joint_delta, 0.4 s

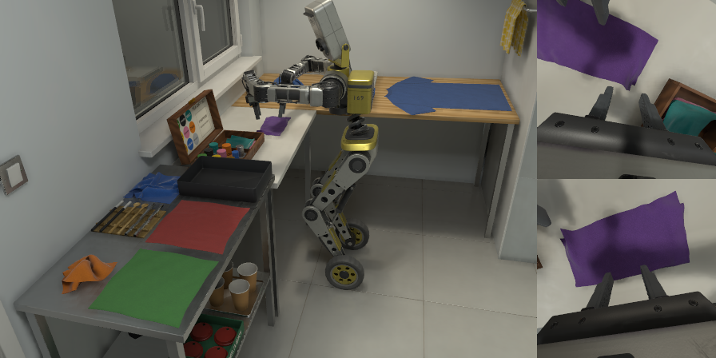R joints 78 48 -84 130 71 -91 82, 361 -146 76, 19 0 -98, 0 -100 0, 49. L joints 91 3 -91 68 99 -91 -105, 460 -39 101, -14 -2 -99, -17 99 0, 46. Torso joints 357. Base. Camera -233 2149 959, 25 -84 -48, -96 -26 -5

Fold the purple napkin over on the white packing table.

R482502486509461512510500 L470368497369476505439503 B500500500
